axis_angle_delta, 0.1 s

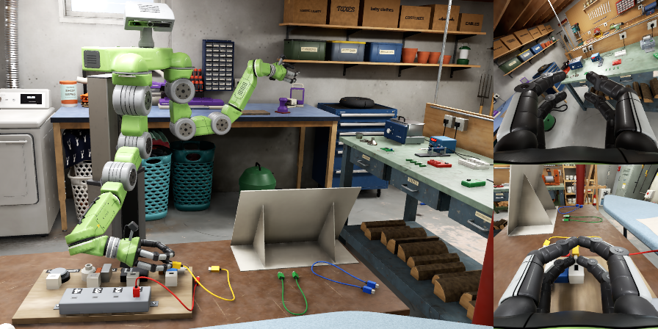R 378 -525 104, 90 38 -23, 39 -92 1, 0, tips 18 -2 142, 18 9 143, -18 8 146, -18 -9 145. L 496 640 586, 54 83 -10, 71 -52 -48, 29, tips 18 23 147, 18 -23 146, -18 -23 146, -18 23 146. Base. Camera 916 -1625 726, -26 93 -26, 96 28 4

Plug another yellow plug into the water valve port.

right thumb: 0.0 2.2 -1.4; index: 0.0 -3.1 -2.1; middle: 0.0 -3.6 -2.5; ring: 0.0 3.6 -2.5
left position: 0.0 0.0 0.0
base: 0.0 0.0 0.0
